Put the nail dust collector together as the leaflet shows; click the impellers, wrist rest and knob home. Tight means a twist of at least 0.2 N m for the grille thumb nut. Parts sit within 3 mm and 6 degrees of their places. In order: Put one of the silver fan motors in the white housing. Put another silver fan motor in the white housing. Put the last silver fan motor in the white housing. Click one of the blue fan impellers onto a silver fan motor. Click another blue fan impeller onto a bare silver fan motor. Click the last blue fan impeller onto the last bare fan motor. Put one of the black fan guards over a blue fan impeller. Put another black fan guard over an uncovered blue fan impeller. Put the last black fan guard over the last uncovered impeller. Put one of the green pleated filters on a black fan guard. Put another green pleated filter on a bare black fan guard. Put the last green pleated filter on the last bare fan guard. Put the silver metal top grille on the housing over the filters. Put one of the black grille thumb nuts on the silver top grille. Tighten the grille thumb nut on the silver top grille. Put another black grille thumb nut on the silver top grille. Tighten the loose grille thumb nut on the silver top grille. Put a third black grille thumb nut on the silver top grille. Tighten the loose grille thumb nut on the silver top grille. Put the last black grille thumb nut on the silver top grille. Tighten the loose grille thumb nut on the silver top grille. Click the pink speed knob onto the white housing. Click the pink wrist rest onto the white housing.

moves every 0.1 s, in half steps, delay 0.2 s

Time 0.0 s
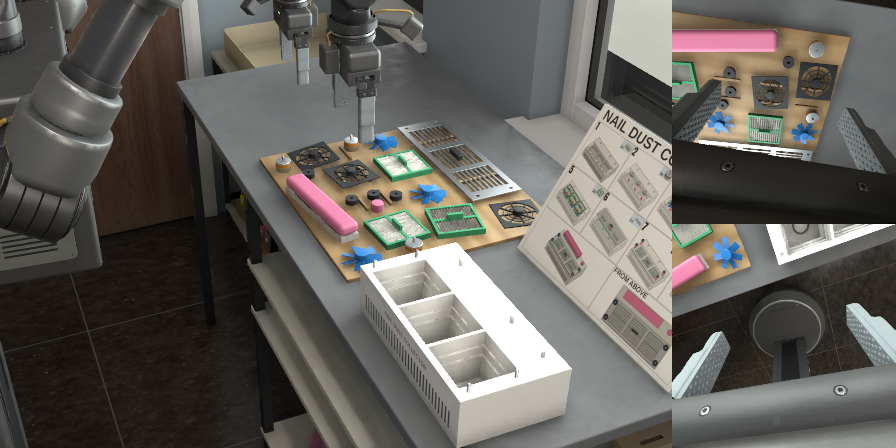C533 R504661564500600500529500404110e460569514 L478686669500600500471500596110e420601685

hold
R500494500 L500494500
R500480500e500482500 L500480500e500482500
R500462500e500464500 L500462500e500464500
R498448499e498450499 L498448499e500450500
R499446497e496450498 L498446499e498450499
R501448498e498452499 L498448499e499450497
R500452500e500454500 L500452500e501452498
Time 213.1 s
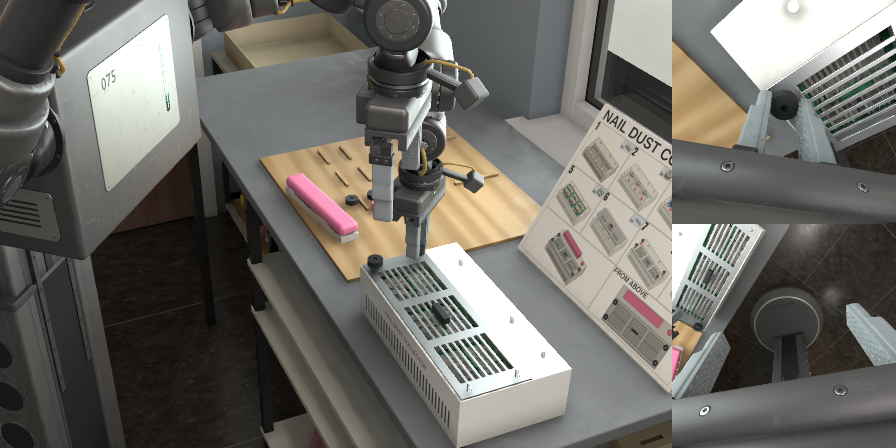C533 R516644486500600500469500405110e451552471 L530724572499600500455500411024e531621623

L503500499500618500500
L503502499500618500500
L503502499498616499500
L503502499498618499500e500500500
L501502498500618500500
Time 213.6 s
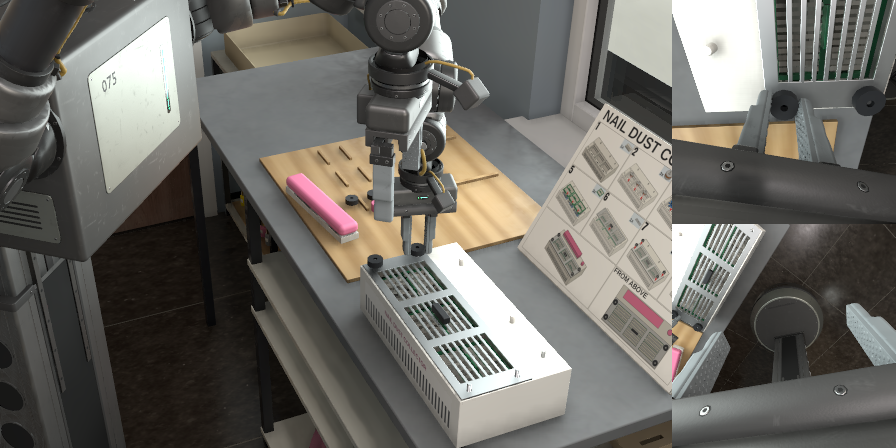C533 R516644486500600500469500405110e451553471 L530724573500600501400500499024e531621623

L501502498500618500500
L501502498500618500500
L501502498500618500500
L501502498500610500500
L501502498500574500500
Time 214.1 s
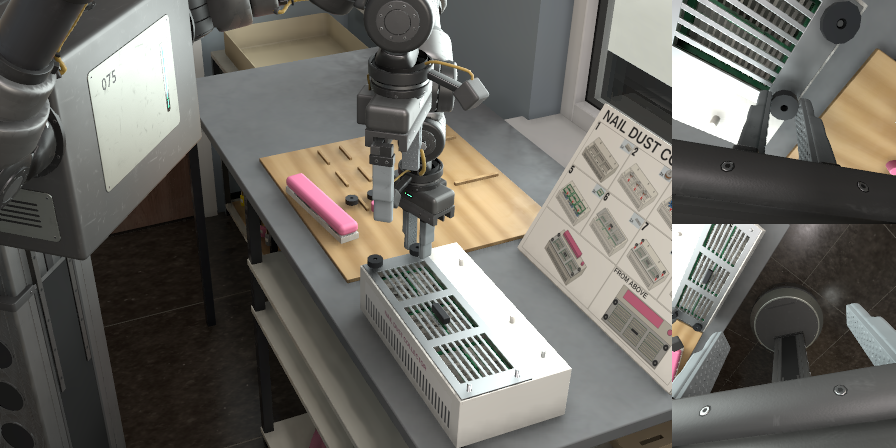C533 R516644486500600500469500405110e451553471 L531724573500600500436500577024e531619622

L500502500500534500500
hold
hold
L500502500500496500510
L500502500500488500500
L500502500500454500500
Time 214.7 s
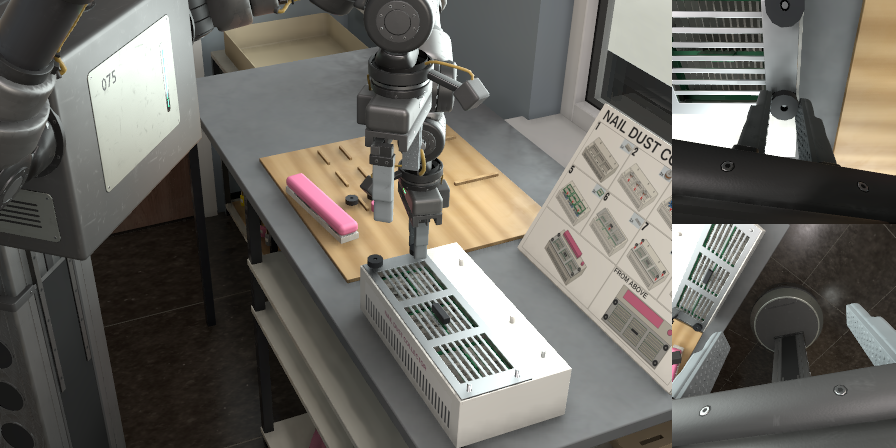C533 R516644486500600500469500405110e451553471 L531724572500600500484500599024e531618621

L500500500500416500500
L500498500500390500500
L500498500500382500500
L500500500500382500500e500512506
L498500499500382500500
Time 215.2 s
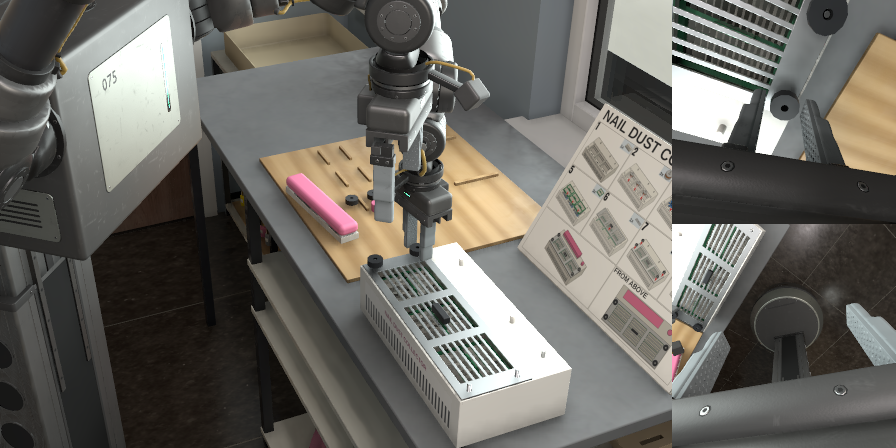C533 R516644486500600500469500405110e451553471 L531724572500600500441500580034e531620623

L500500500500382500500
L498500499500380500500
L500500500500380500500e500512506
L500500500500380500500
L500498500500382500500
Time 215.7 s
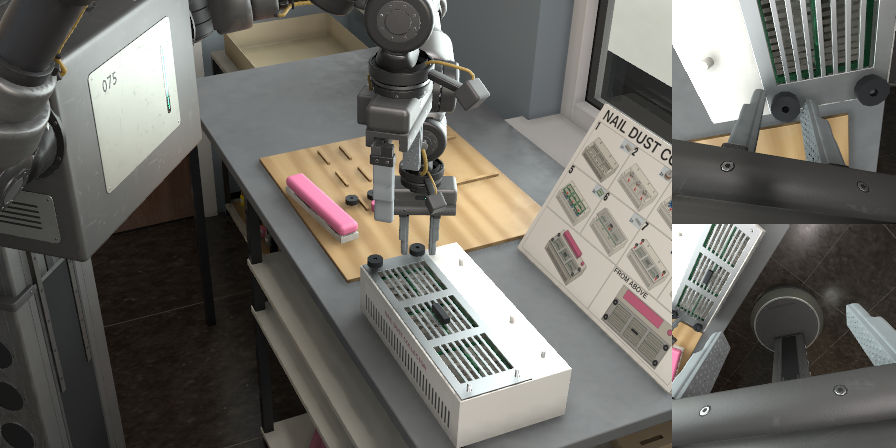C533 R516644486500600500469500405110e451553471 L531724572500600500400500494034e531624625

L498500499500380500500e500510506
L498500499500382500500
L500500500500382500500
L500500500500382500500
L500500500502382501500e501508503
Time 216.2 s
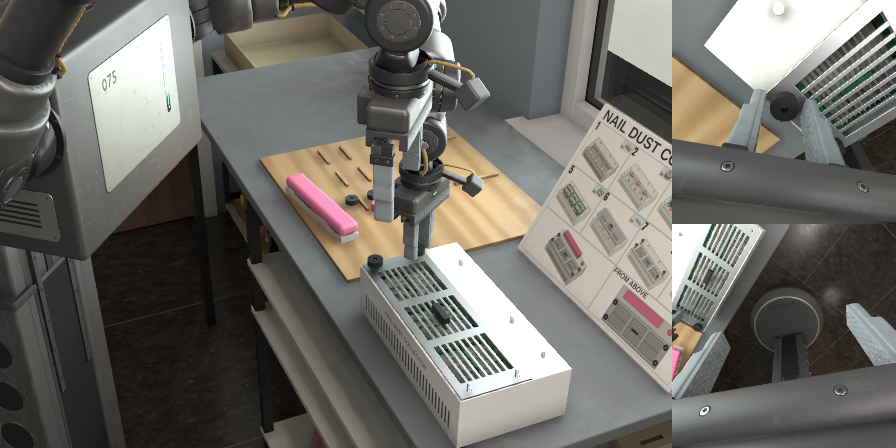C533 R516644486500600500469500405110e451553471 L531724572499600500452500412034e530626626

L500500500502382501500
L500498500500380500500
L500500500500380500500
L498500499500382500500e501510503
Re499502502 L500500500500382500500e500490494
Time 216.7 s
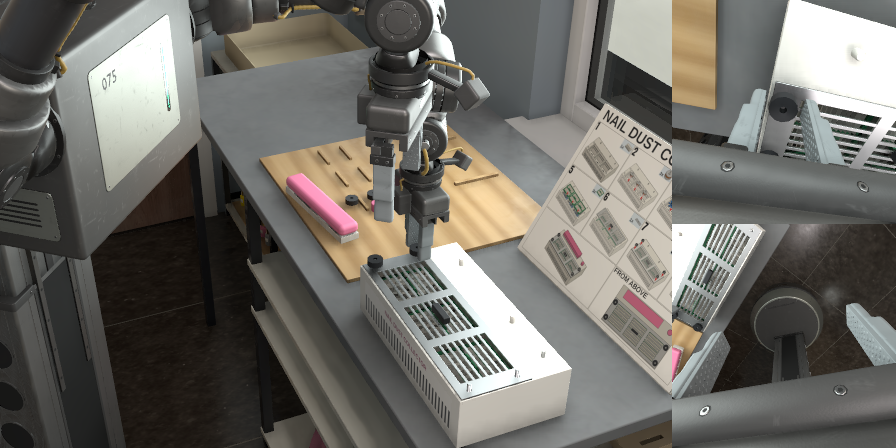C533 R516644486500600500469500405110e451552471 L531724572500600500547500412034e530630627

L500498500500382500500
Re498498499 L500498500500380500500e501494498
L498500499500380500500
L500500500500380500500
L500500500500382500500e501494498
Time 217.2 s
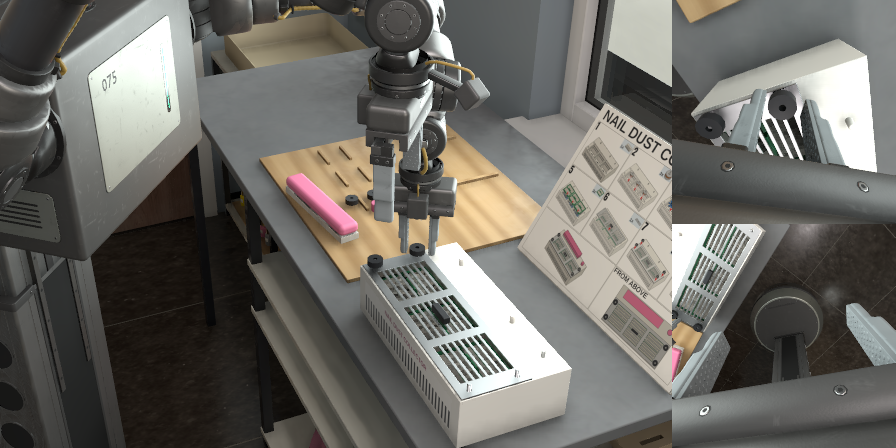C533 R516644486500600500469500405110e451553471 L531724572500600499598500482034e530630628

L500500500500382500500e502486494
L500498500500390500500
L498500499499426502500
L500500500499468502500
L500500500500494500500
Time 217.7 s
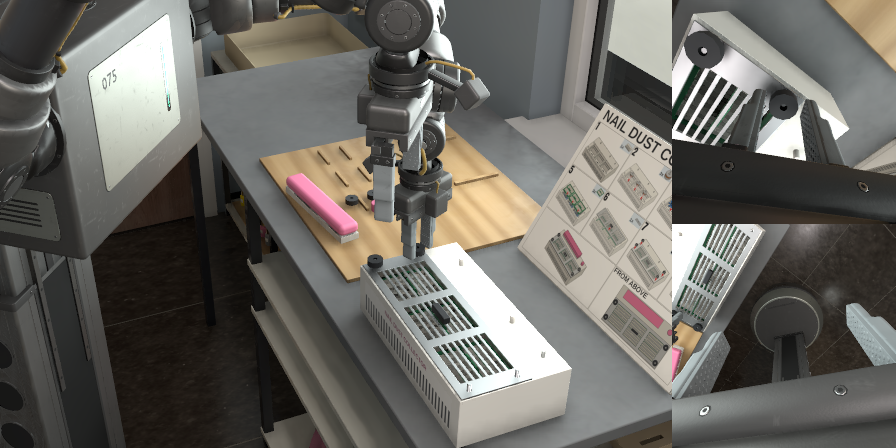C533 R516644486500600500469500405110e451552471 L531724572501600500562500579034e530629627

hold
hold
hold
L500500500500502500480
L499500502500510500500
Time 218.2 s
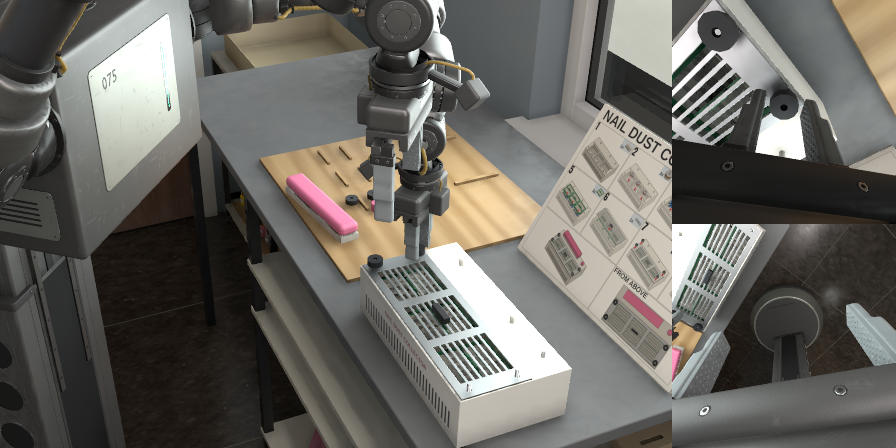C533 R516644486500600500469500405110e451552471 L531724572500600500550500587034e530630627

L499500502500546500500
L500500500500584500500e501490498
L500500500500610500500
L500500500500616500500
L500500500500618500500e501482492
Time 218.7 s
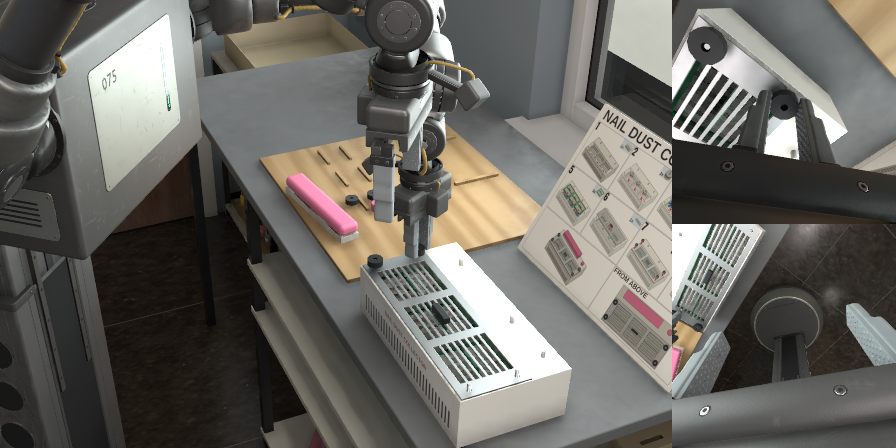C533 R516644486500600500469500405110e451553471 L531724572500600500571500570024e530629627

L501500503500618500500
L501500503500618500500
L501500503500620500500
L502500501500618500500
L502500501500618500500e501482492
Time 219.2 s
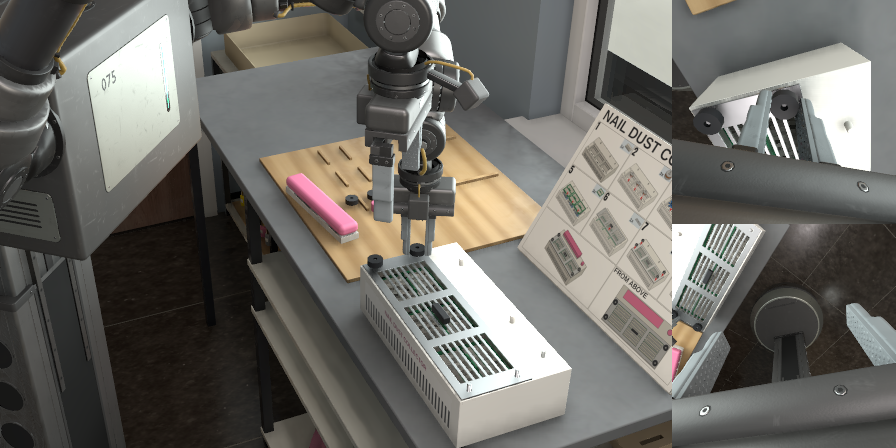C533 R516644486500600500469500405110e451553471 L530724572500600499598500479024e530626626

L502500501501618498500
L504500502501618498500
L504500502501618498500
L504500502500618500500e500484494
L504500502500618500500
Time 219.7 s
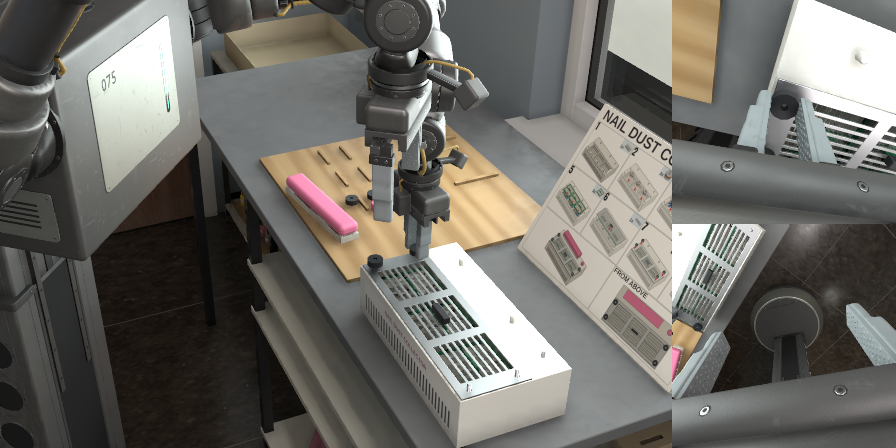C533 R516644486500600500469500405110e451553471 L530724572499600500536500407024e531623624

L504500500500618500500
L503500499501618498500
L503500499499618497500e500502500
L503500499498620499500
L503500499500618500500
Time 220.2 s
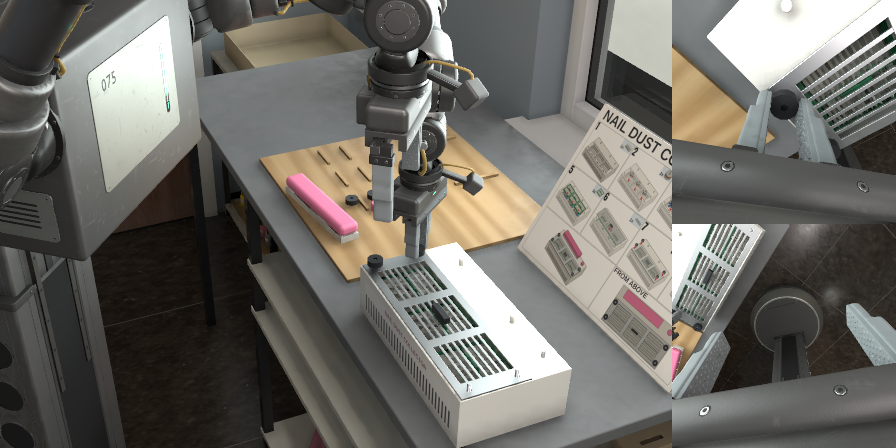C533 R516644486500600500469500405110e451553471 L530724573499600500449500414024e531620623

L503500499500616500500
L503500499500618500500e500506500
L503500499500618500500
L501500498498618499500
L501500498498618499500
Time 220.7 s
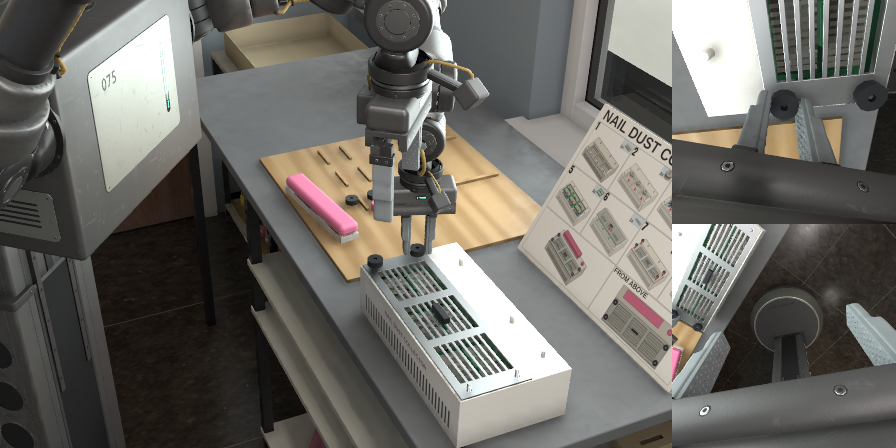C533 R516644486500600500469500405110e451553471 L530724573500600501400500505024e531620622

L501500498500618500500
L501500498500618500500e500484489
L501500498500612500500
L501500498500574500500
L500500500500532500500
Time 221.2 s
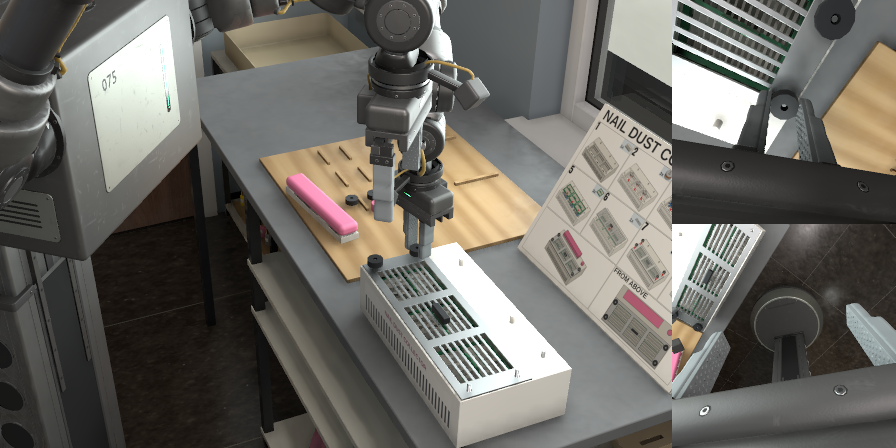C533 R516644486500600500469500405110e451553471 L531724573500600500450500587024e531619622

hold
hold
L500500500500498500510
L500500500500488500500
L500500500500454500500
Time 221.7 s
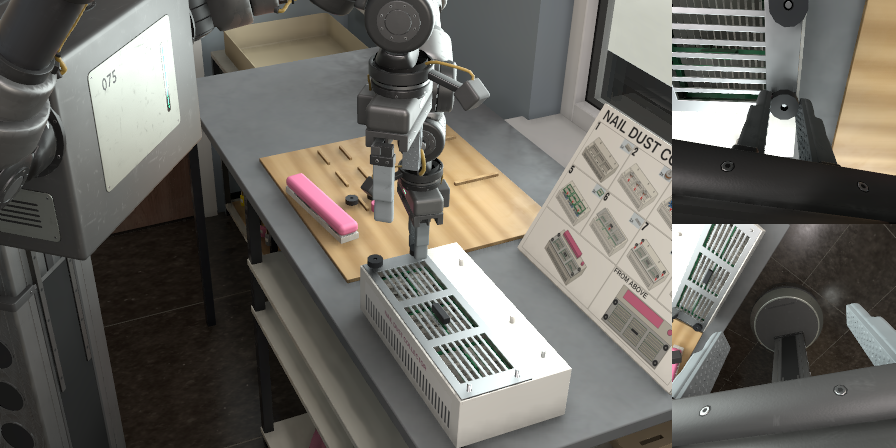C533 R516644486500600500469500405110e451553471 L531724572500600500481500598024e531617621

L500500500500416500500
L500500500500390500500
L498500499500382500500e500510504
L500500500500382500500
L500500500500380500500
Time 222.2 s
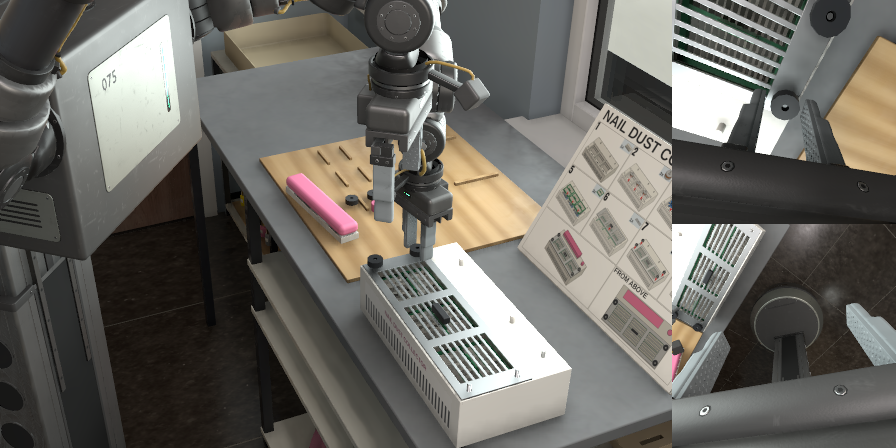C533 R516644486500600500469500405110e451552471 L531724572500600500439500579034e531620622

L500500500500380500500
L498500499500382500500
L500500500500382500500e500512506
L500500500500382500500
L500500500500382500500
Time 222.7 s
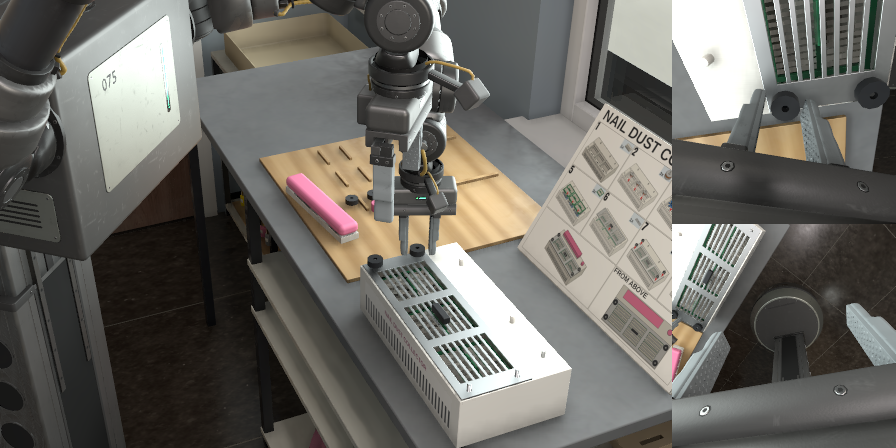C533 R516644486500600500469500405110e451553471 L531724572500600500400500491034e531623624

L498500499500380500500e500512506
L500500500500380500500
L500500500500380500500
Re500502500 L500500500500382500500e498510504
L498500499500382500500
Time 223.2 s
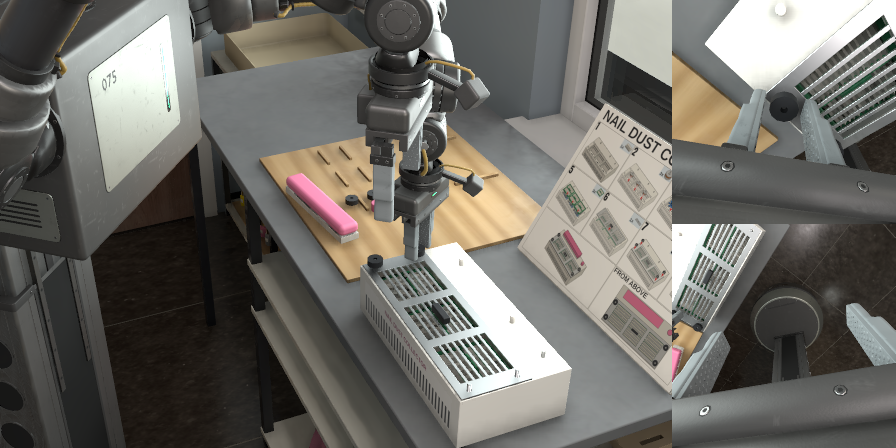C533 R516644486500600500469500405110e451552471 L531724572500600500445500416034e530626626

L498500499500382500500
L498500499500380500500
L500500500500380500500
L500500500500382500500e501508503
L500500500502382501500
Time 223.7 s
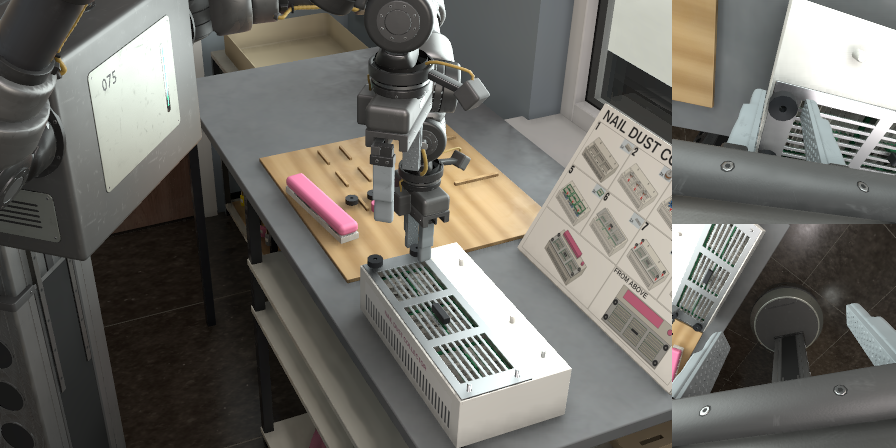C533 R516644486500600500469500405110e451553471 L531724572500600499550500413034e530629627

Re499500502 L500498500500380500500e502494496
L500498500500382500500e501488498
L500500500500382500500
L500500500500382500500
L500500500500382500500e501510503
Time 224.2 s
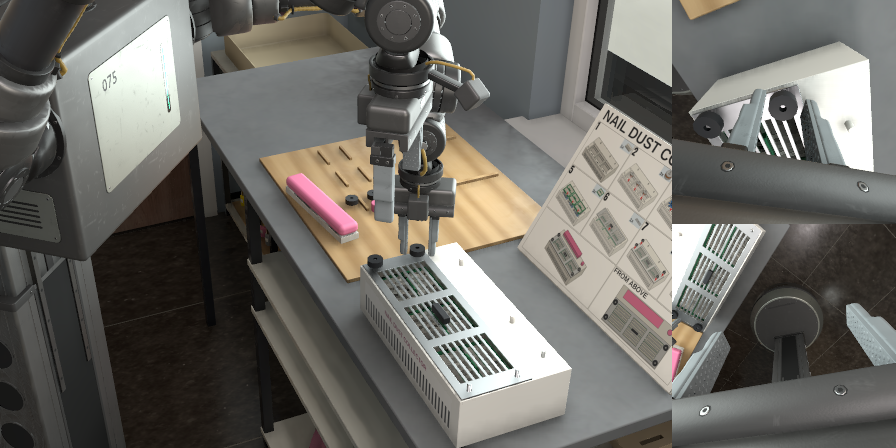C533 R516644486500600500469500405110e451553471 L531724572500600500600500495034e530630627

L500500500500380500500
L500500500500388500500
L500500500500426500500
hold
L498500499
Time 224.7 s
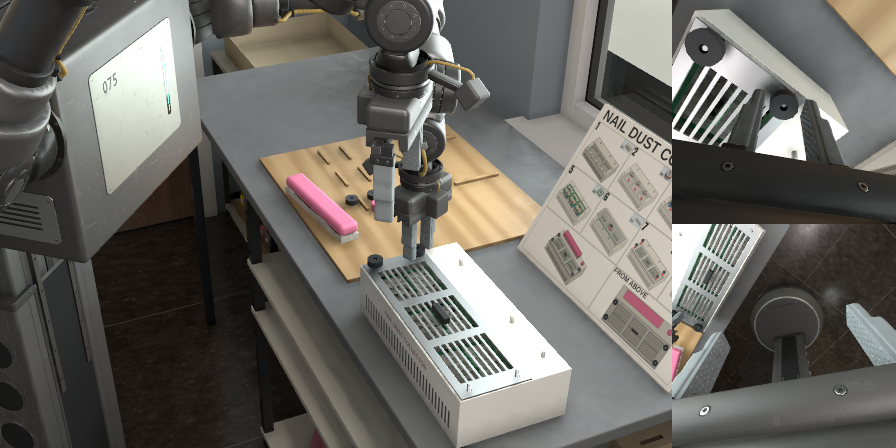C533 R517644486500600500469500405110e451553472 L531724572500600500566500575034e530632628

L498500499500500500500
hold
hold
L500500500500502500479
L500500500500512500500
Re500498500 L500500500500546500500e500490500
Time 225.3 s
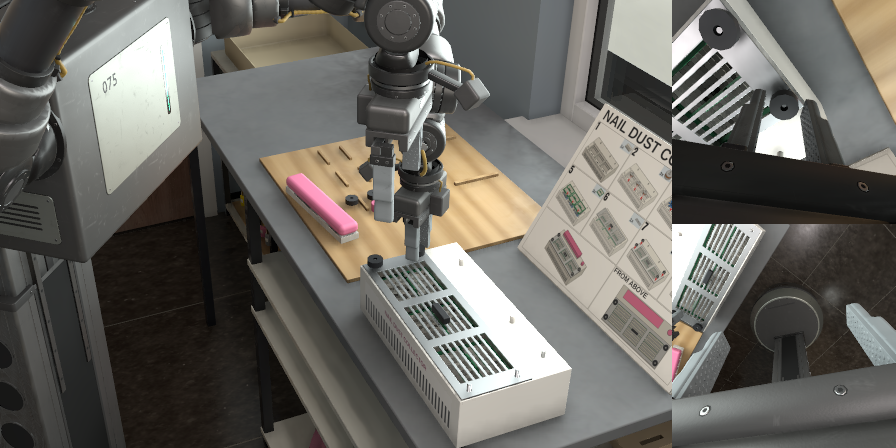C533 R516644486500600500469500405110e451553472 L531724572500600500547500588034e530633628

L500500500500584500500
L500500500500610500500
L499500502500616500500e501486498
L499500502500618500500
L501500503500618500500
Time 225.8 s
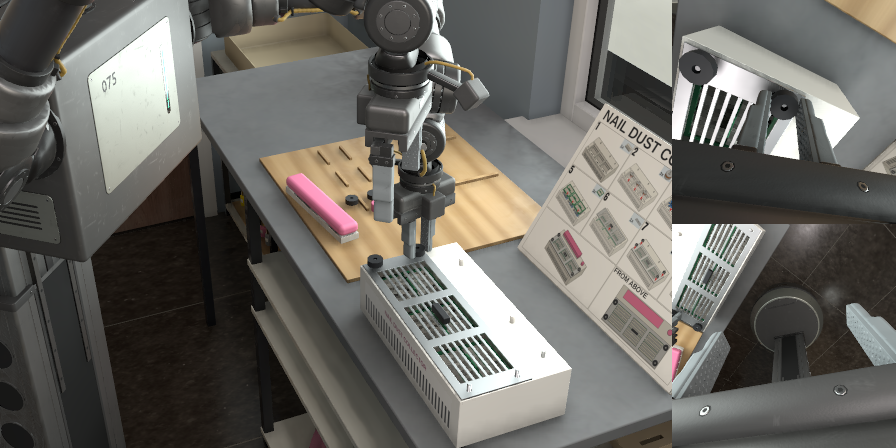C533 R516644486500600500469500405110e451553472 L531724572500600500587500549025e530631627

L501500503500618500500
L501500503500618500500e500484494
L502500501500618500500
L502500501500618500500
L504500502500616500500
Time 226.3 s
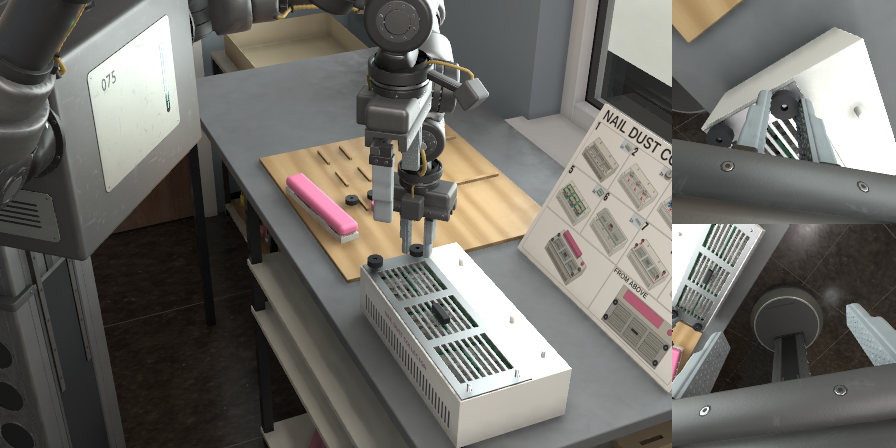C533 R516644486500600500469500405110e451552472 L530724572500600499589500453025e530628627

L504500502500618500500
L504500502501618498500e501482487
L504500502501618498500
L504500502501620498500
L504500500500620500500
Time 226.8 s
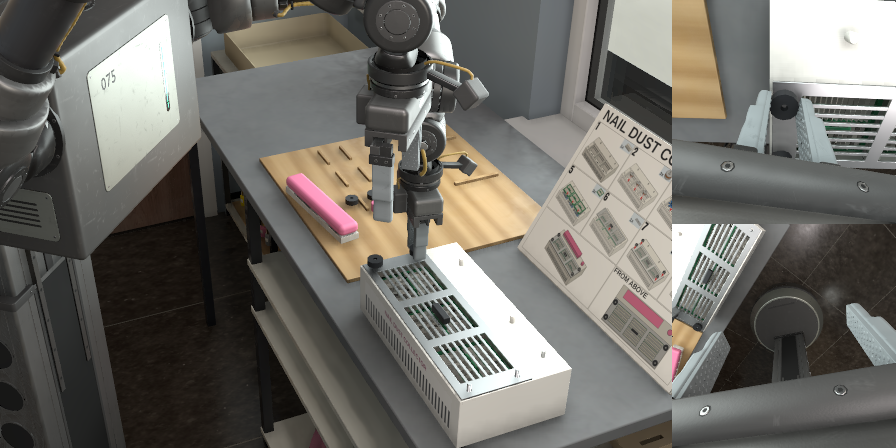C533 R516644486500600500469500405110e451552472 L530724572499600500510500400025e530625626

L504500500500620500500e501482487
L503500499501616498500
L503500499499616497500
L503500499498618499500
L503500499500618500500e500502500
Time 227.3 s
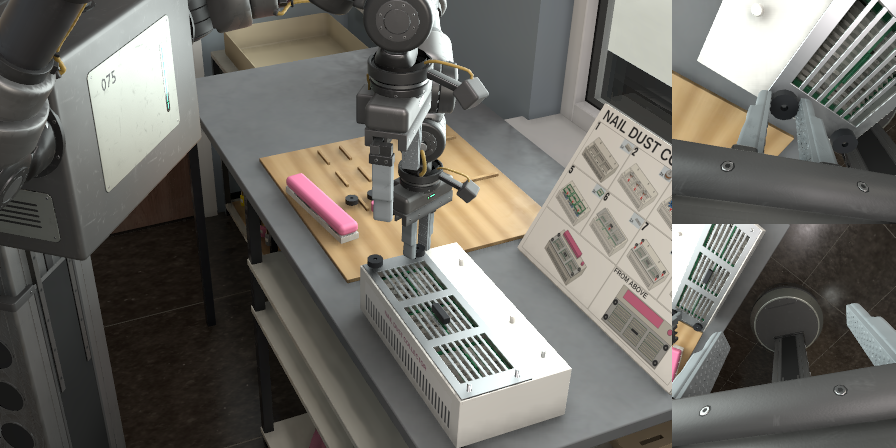C533 R516644486500600500469500405110e451553472 L530724573500600500422500438025e531621623

L503500499500618500500
L503500499500618500500
L501500498500620500500
L501500498500620500500e500502500
L501500498500618500500
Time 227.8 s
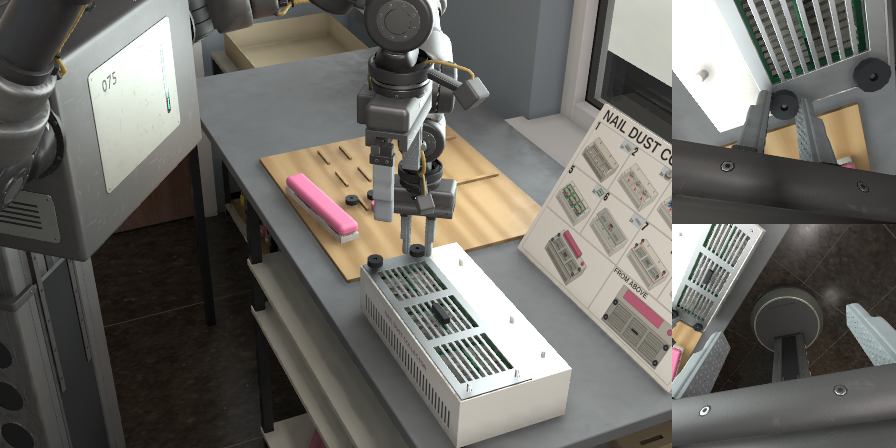C533 R516644486500600500469500405110e451553472 L531724573500600501405500532025e531621623

L501500498500616500500
L501500498500610500500
L501500498500574500500
L500500500500534500500
hold
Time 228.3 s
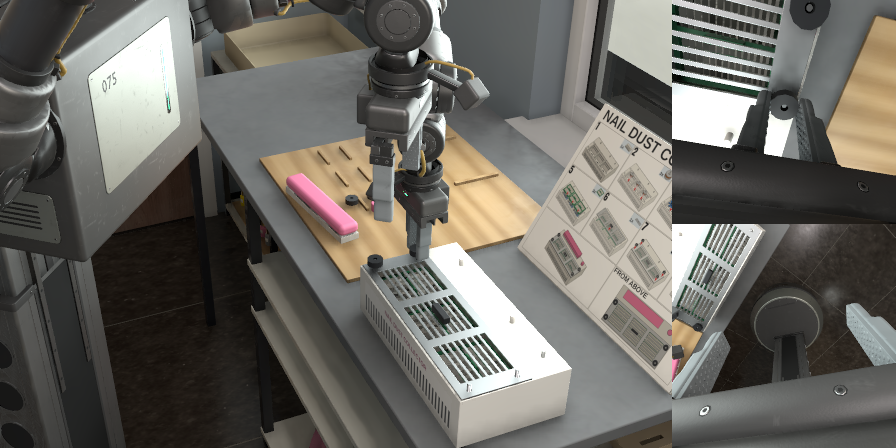C533 R516644486500600500469500405110e451553472 L531725572501600500471500596025e531620622

hold
L500500500500498500510
L500500500500488500500
L500500500500454500500
L500500500500416500500
